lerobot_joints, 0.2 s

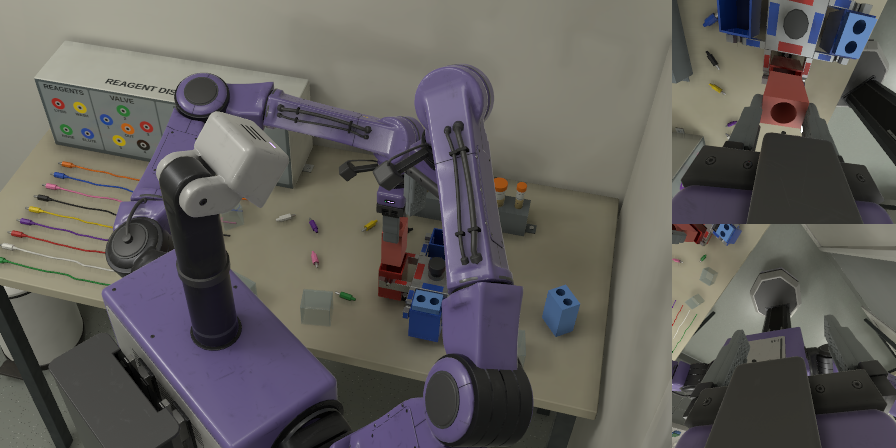R joints 165 30 66 87 31 -148 115, 333 -131 560, 0 0 -100, 0 -100 0, 94. L joints 111 40 71 97 -44 -100 29, 518 159 203, 0 0 -100, -82 -57 0, 50. Torso joints 750. Base. Camera -264 -684 1414, 42 55 -72, 78 -63 -2
{"right_j1.pos": 164.6, "right_j2.pos": 30.4, "right_j3.pos": 66.2, "right_j4.pos": 86.9, "right_j5.pos": 31.4, "right_j6.pos": -147.6, "right_j7.pos": 115.2, "right_grip.pos": 100, "left_j1.pos": 111.1, "left_j2.pos": 40.1, "left_j3.pos": 71.2, "left_j4.pos": 97.5, "left_j5.pos": -44.0, "left_j6.pos": -100.0, "left_j7.pos": 29.5, "left_grip.pos": 53, "t1.pos": 749.8, "forward.pos": 0.0, "left.pos": 0.0, "turn_left.pos": 0.0}

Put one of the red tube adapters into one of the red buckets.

{"right_j1.pos": 164.6, "right_j2.pos": 30.4, "right_j3.pos": 66.2, "right_j4.pos": 86.9, "right_j5.pos": 31.4, "right_j6.pos": -147.6, "right_j7.pos": 115.3, "right_grip.pos": 100, "left_j1.pos": 109.9, "left_j2.pos": 39.9, "left_j3.pos": 70.6, "left_j4.pos": 97.7, "left_j5.pos": -45.9, "left_j6.pos": -98.3, "left_j7.pos": 29.3, "left_grip.pos": 42, "t1.pos": 749.8, "forward.pos": 0.0, "left.pos": 0.0, "turn_left.pos": 0.0}
